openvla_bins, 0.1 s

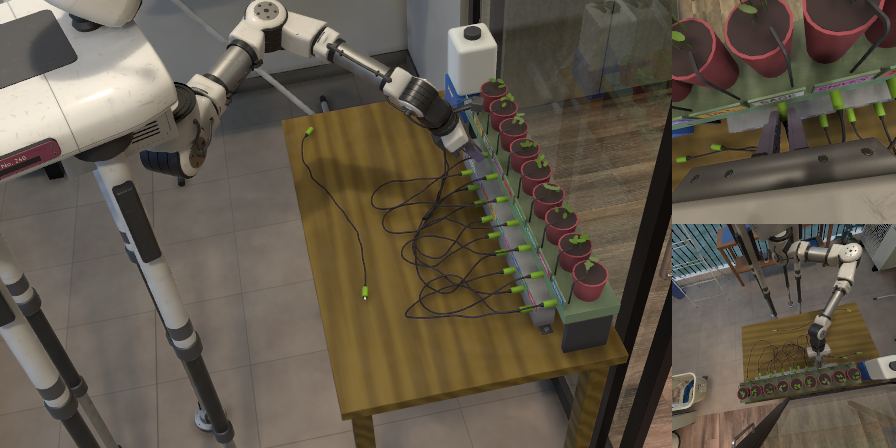R 313 -157 1801, 64 46 61, 16 70 -69, 11. Base. Camera 1335, -10 -69 -72

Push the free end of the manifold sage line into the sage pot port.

128 128 128 128 128 128 66 128 128 128
